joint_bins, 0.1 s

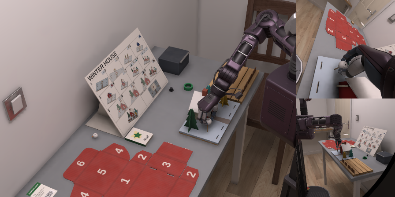R joints 100 18 -121 121 59 -26 35, 345 95 78, 0 2 -100, 7 100 2, 21, tips 13 20 104, 20 52 106, 5 54 106, -8 35 51, -18 34 46. Torso joints 636. Base. Camera -578 1000 1242, 64 -44 -63, -59 -80 -5

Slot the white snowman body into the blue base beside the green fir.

125 128 128 127 125 127 128 18 128 128 128 128 128 128 128 128 128 128 128 128 128 128 128 128 128 128 128
